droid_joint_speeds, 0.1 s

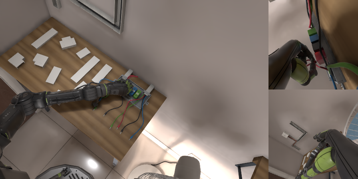R joints -6 69 40 139 -55 41 -109, 306 -169 384, -11 99 -1, 99 11 -1, 96, tips 15 -12 123, 21 106 124, 4 106 125, -13 107 122, -28 104 102. L joints 37 40 -40 86 15 -21 -38, 681 270 50, 87 38 -32, -43 90 -8, 0, tips 16 -40 107, 18 -55 110, 6 -46 62, -11 -43 56, -22 -42 51. Torso joints 400. Base. Camera 321 -88 1043, 33 27 -90, 80 -59 11

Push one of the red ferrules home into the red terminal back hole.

[0.00, 0.00, 0.00, 0.00, 0.00, 0.00, 0.00, 0.00, 0.000, 0.000, 0.000, 0.000, 0.000, 0.000, 0.000, 0.000, 0.000, 0.000, 0.000, 0.000, 0.000, 0.000, 0.000, 0.06, 0.02, -0.03, 0.00, 0.06, -0.02, -0.01, 1.00, -0.020, 0.135, 0.090, -0.030, -0.140, 0.105, 0.000, -0.003, 0.031, 0.005, 0.010, 0.031, 0.003, 0.005, 0.024, 0.000, 0.000, 0.000, 0.00]
